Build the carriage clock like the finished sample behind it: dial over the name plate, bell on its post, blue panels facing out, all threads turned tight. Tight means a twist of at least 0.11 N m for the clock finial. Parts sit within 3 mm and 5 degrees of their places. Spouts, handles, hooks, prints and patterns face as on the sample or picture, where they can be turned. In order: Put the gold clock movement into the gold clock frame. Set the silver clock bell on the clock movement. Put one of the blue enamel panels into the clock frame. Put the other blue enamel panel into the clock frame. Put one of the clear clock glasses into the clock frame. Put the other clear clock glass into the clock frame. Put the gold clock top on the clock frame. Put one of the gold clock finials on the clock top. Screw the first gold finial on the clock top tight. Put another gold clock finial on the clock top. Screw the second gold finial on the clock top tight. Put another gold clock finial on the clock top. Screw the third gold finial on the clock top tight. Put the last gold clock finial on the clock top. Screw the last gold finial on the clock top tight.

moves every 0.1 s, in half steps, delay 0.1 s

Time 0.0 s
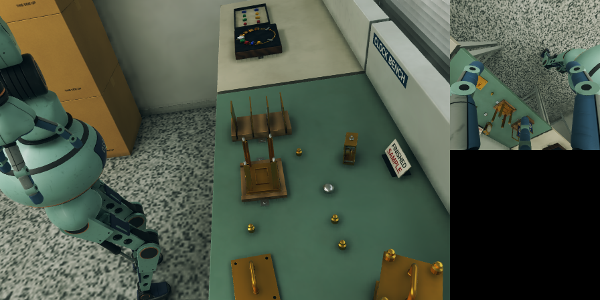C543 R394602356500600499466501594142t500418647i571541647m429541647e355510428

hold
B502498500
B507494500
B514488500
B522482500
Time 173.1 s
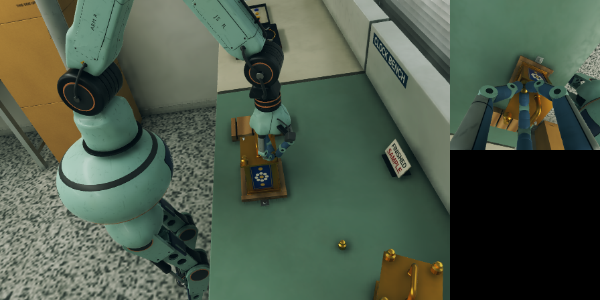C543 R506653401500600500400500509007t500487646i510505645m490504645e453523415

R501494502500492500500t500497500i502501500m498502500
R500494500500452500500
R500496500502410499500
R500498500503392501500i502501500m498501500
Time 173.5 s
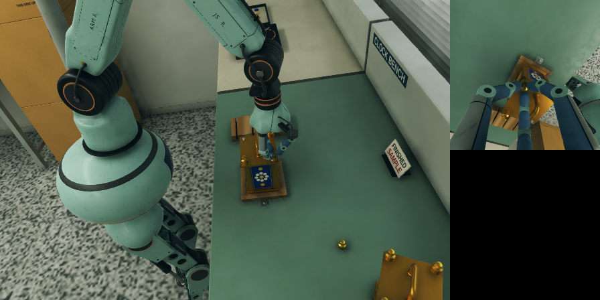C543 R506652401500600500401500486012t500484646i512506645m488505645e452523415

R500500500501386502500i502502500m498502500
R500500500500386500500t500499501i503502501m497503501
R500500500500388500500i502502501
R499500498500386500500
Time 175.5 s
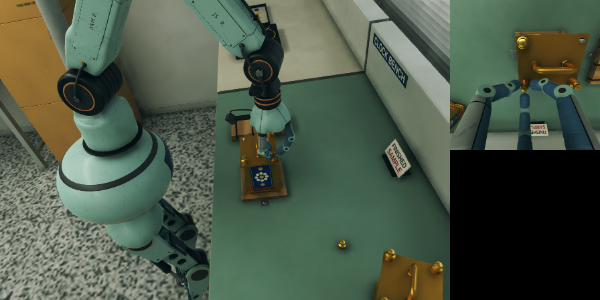C543 R506652401500600500534500594019t500482647i516509646m485508646e452523415

R500502500500388500500
R500504500500388500500
R500504500502388499500
R502506499502388499500
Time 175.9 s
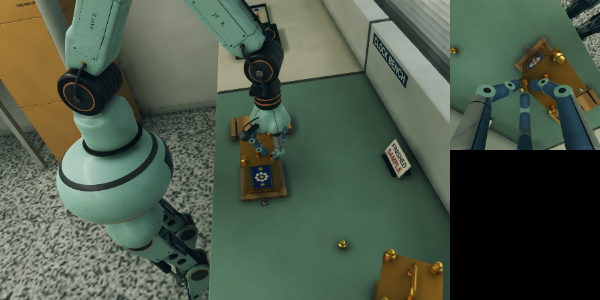C543 R506652401500600500452500587019t500482647i515509646m485508646e452523415

R502506499500396500500
R502504499500434500500
R500502500500476500500
R500500500500496500500
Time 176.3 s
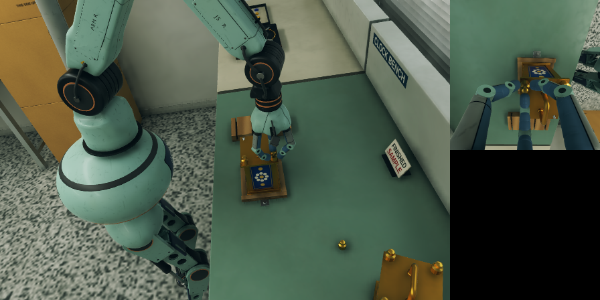C543 R506653401500600501410500544019t500482647i516509646m485508646e453524415

hold
hold
Rt500506500i497498501m504498501
hold
Rt500506500i496498500m505498500
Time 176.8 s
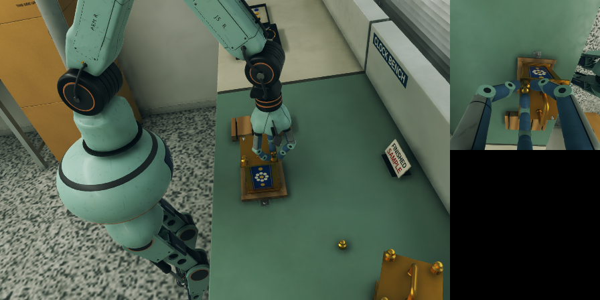C543 R506653401500600500410500544016t500485647i515508647m486508647e453524415

Rt500501499i495497499m506497499
Rt500500499i495497499m506497499
Rt500504498i497498498m504498498
Rt500510496i492496495m509495494
Rt500515493i486493491m515492490
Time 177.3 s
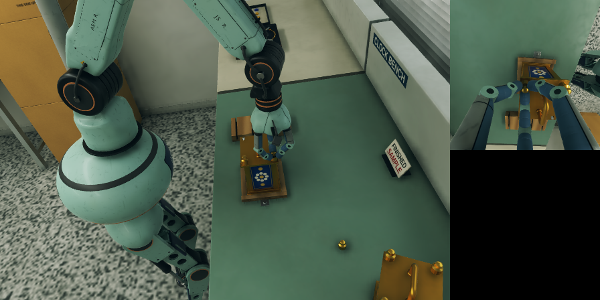C543 R506653401500600500410500544010t500487647i512506647m489506647e453524415

R500500500500508500500t500515493i484491490m517491489
R500500500500544500500
R497500499500582500500
R497500499498600501500t500511494i486492492m513492492
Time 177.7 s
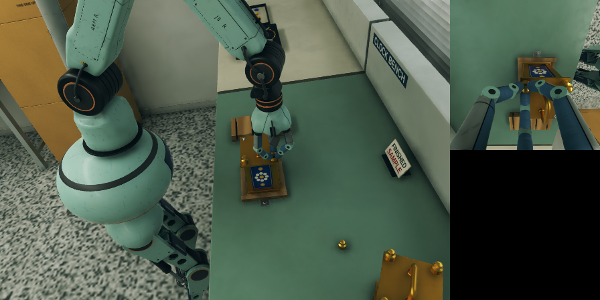C543 R506653401500600501422500563007t500489647i511506646m490506646e453524415

R498500501498606501500t500513493i485492491m515491490
R498500501500606500500i484491491m516491490
R498500501500606500500
R498500501500606500500
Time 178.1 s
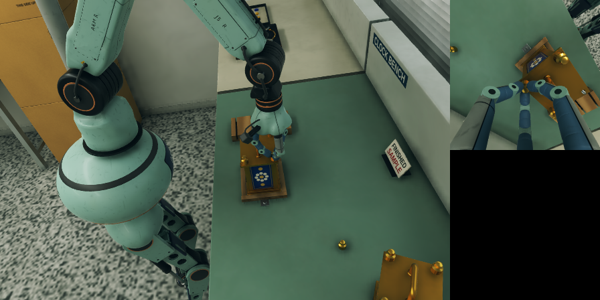C543 R506653401500600500489500599007t500489647i511506646m490505646e453524415

R498500501500606500500
R498500501501606502500
R499500503499606503500
R499500503498604501500
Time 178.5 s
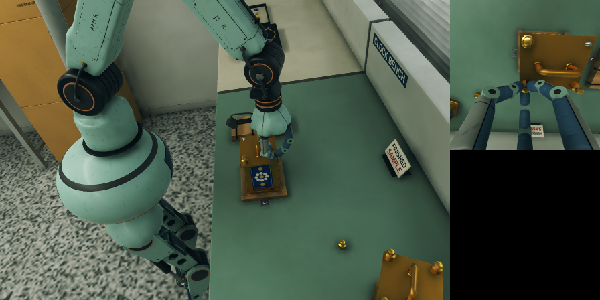C543 R506653400500600501563499577007t500489647i511506646m490505646e453524415

R499500503500604500500
R501500502500606500500
R501500502500606500500
R501500502500606500500
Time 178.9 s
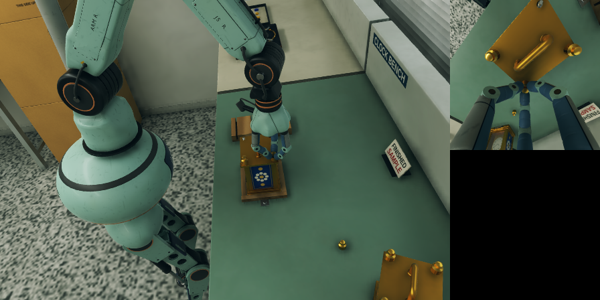C543 R506653401500600501600500510007t500489647i511506646m490505646e453524415

R501500502500606500500
R501500502498604501500
R501500502498604501500
R503500501500604500500
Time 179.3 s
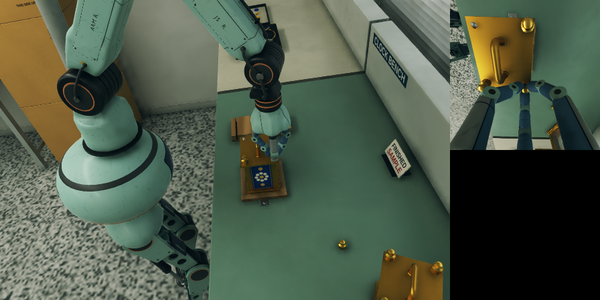C543 R506653401500600500577500437007t500489647i511506646m490505646e453524415

R503500501500606500500
R503500501500608500500
R502500499500608500500
R502500499498606501500
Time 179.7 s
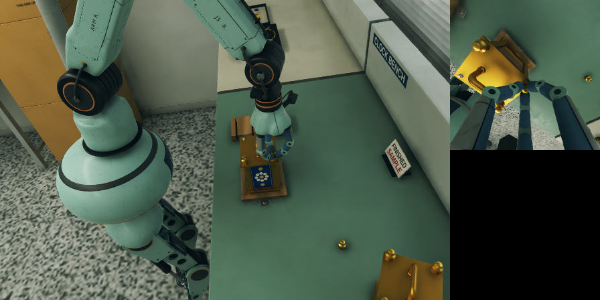C543 R506653401500600501509501400007t500489647i511506646m490505646e453524415

R502500499498606501500
R502500499497606499500
R500500500499606498500
R500500500500608500500
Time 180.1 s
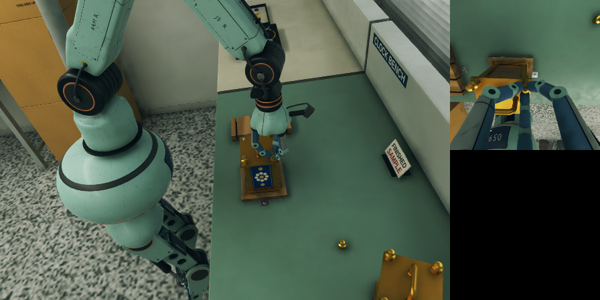C543 R506653401500600500436500423007t500489647i511506646m490505646e453524415

R502500499500606500500i485490490
R500500500498604501500
R499500498498596501500
R499502498500562500500
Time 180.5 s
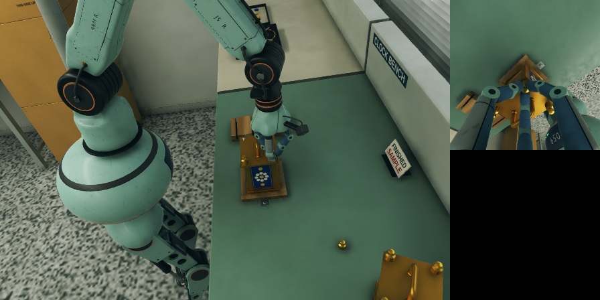C543 R506653401500600500400500491007t500489647i511506646m490505646e453524415

hold
R500500500500504500500
hold
Rt500511495i487492492m513492492
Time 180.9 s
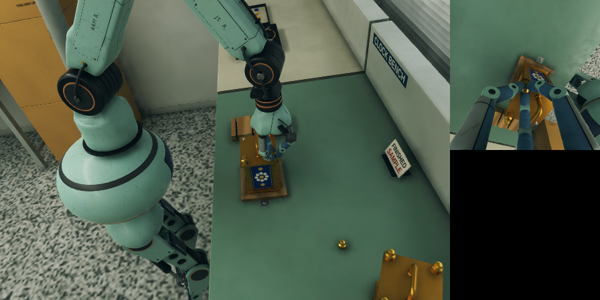C543 R506653401500600500400500510008t500489647i511506646m490505646e453524415

Rt500507496i492495495m508495495
R499498498t500502499i497498499m503498499
R499496498t500499500i501500500m499501500
R500494500t500497500i503501500m498502500
R500494500500492500500t500496499i504502499m496502499
R500494500500454500500t500495499i504503499m496503499
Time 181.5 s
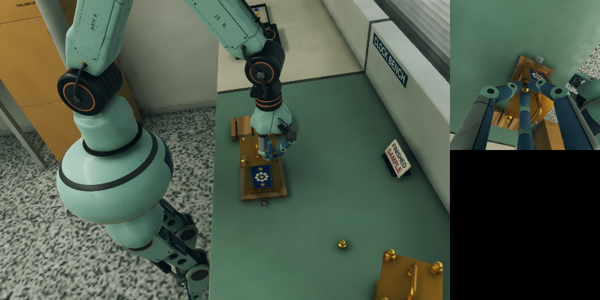C543 R506652401500600500400500507013t500485647i514507646m488507647e453523415

R500496500500412500500i502502500
R500498500500392500500t500498500
R500500500502386499500
R500500500503386501500m500500501
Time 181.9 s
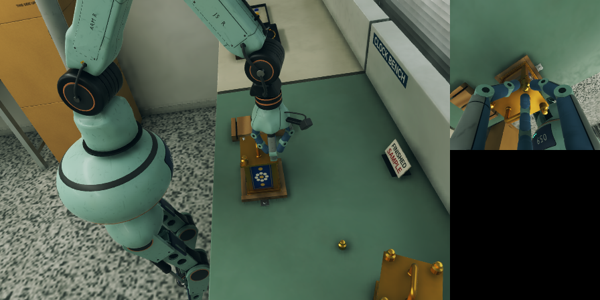C543 R506652401500600500421500438020t500482646i516509646m485509646e452523415

R500500500500388500500
R500500500500388500500
R498500501500386500500
R500500500502388499500
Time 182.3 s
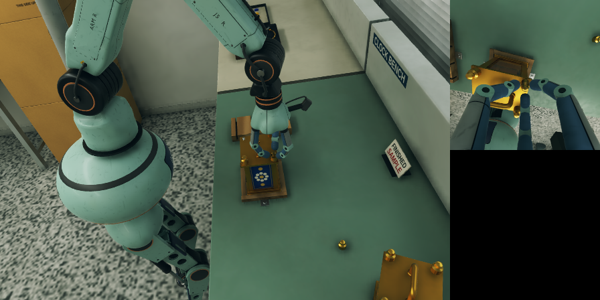C543 R506652401500600500493500400020t500482646i516509646m485509647e452523415

R500500500502386499500
R499500498500388500500
R500500500500386500500
R500500500501386502500
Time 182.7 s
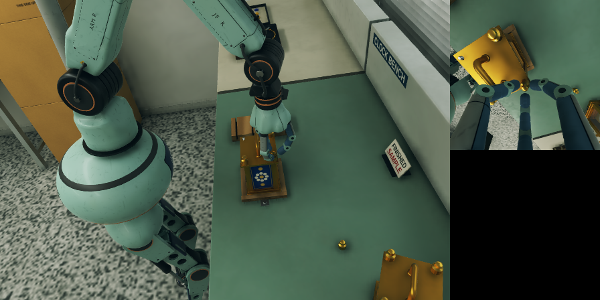C543 R506652401500600500570500429020t500482646i516509646m485509647e452523415

R500500500501386502500
R500500500500386500500
R500500500502388499500
R500500500502386499500
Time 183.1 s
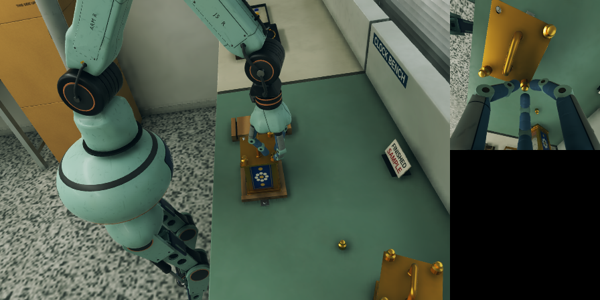C543 R506652401500600500600500506020t500482646i516509646m485509647e452523415

R500500500500388500500
R500500500500388500500
R500500500500386500500
R500500500500386500500
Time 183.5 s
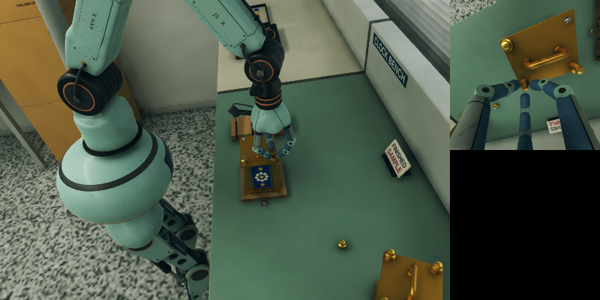C543 R506652401500600500562500578020t500482646i516509646m485509647e452523415

R500500500500388500500
R500500500500386500500
R500502500500388500500
R500504500501386502500
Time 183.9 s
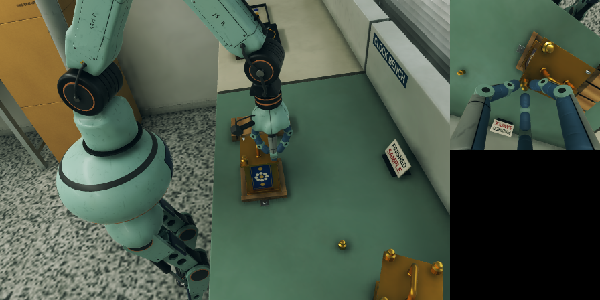C543 R506652401500600500483500599020t500482646i515509646m485509647e452523415

R500506500501388502500
R500506500502386499500
R500506500502394499500
R500504500500432500500
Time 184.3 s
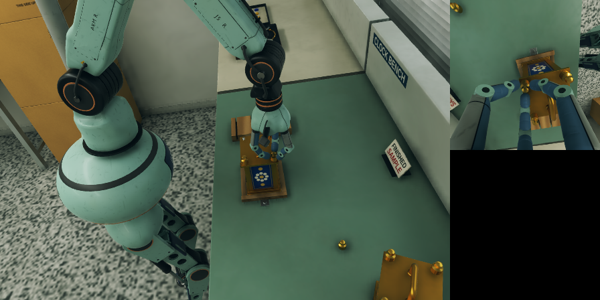C543 R506653401500600500416500554020t500482646i515509646m485509647e453524415

R500502500
hold
hold
Rt500504500i496498500m505497499
hold
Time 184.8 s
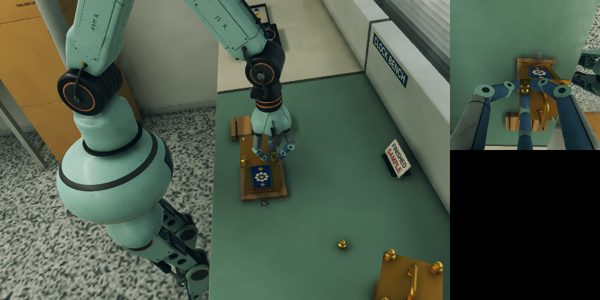C543 R506654401500600500411500545020t500482646i515509646m485509647e453524415

Rt500504500
Rt500504500i496498500m504498500
Rt500504500i496498500m499500500
Rt500501500i499500500m500499500
Rt500504497i494496496m507496496
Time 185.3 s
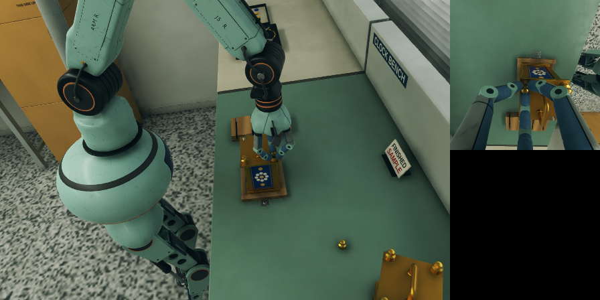C543 R506653401500600500411500546011t500487647i512507647m488507647e453524415

Rt500508495i489493493m512493493
R500500500500506500500i489493493m512493493
R500500500500544500500
R500500500500588500500
R500500500500606500500t500508496i488494493m511493493
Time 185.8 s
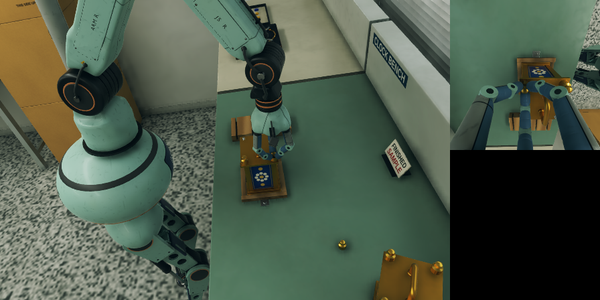C543 R506654401500600500424500564008t500488646i511506646m490506646e453524415

R500500500498610501500t500510495i487494492m513492492
R500500500498610501500t500511494i485493491m514491491
R500500500499612498500
R499500498499610498500
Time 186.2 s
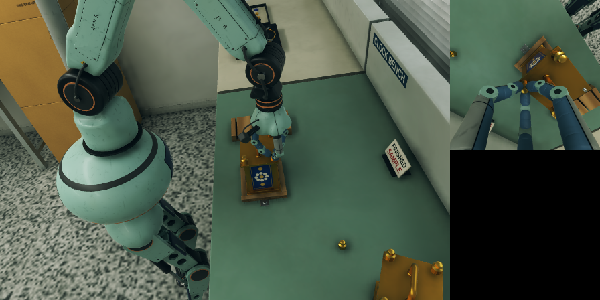C543 R506654401500600500495500600008t500488646i510506646m491506645e453524415

R499500498498610501500
R500500500499610503500
R500500500500610500500
R500500500500610500500
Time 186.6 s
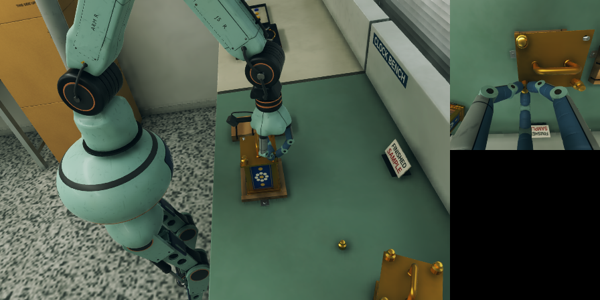C543 R506654401500600500570500571007t500488645i510506646m491506645e453524415

R500500500500608500500
R500500500498612501500
R500500500498612501500
R500500500500612500500
